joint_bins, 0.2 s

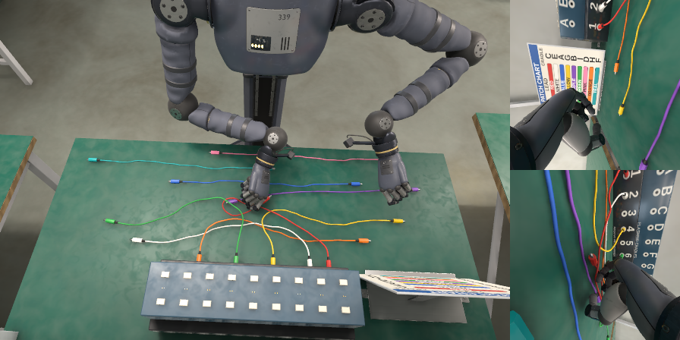R joints 8 10 -68 99 -42 -97 32, 366 -65 804, 16 -67 -72, 96 27 -4, 13, tips 18 29 107, 17 69 108, 6 43 74, -10 40 66, -21 39 59. L joints -7 70 -38 132 -15 -73 40, 386 390 908, 20 66 -72, -96 28 0, 9, tips 18 -30 106, 17 -65 108, 7 -43 74, -10 -41 66, -21 -39 60. Torso joints 785. Base. Camera 791 -37 1760, -49 1 -87, -2 100 2

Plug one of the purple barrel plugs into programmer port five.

128 133 130 132 129 130 127 32 128 128 128 128 126 128 128 128 128 128 128 128 128 128 128 128 129 128 128 128 128 129 25 128 128 128 128 128 128 128 128 128 128 128 128 128 128 128 128 128 128 128
